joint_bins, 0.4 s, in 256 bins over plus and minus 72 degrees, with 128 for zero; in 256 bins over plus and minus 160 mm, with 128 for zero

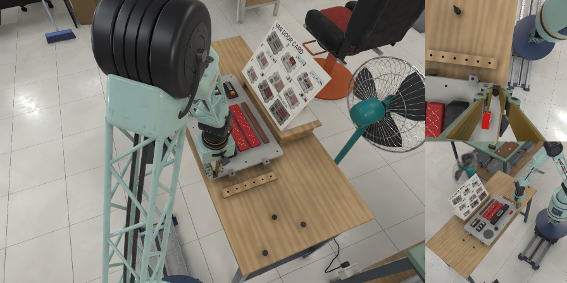R joints 42 26 131 1 23 138, 435 -369 71, 0 0 -100, 1 100 0, 18. Torso joints 30. Base. Camera -38 -177 1036, 53 -21 -82, -36 -93 0

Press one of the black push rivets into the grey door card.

128 128 128 128 129 128 43 128 128 128 128
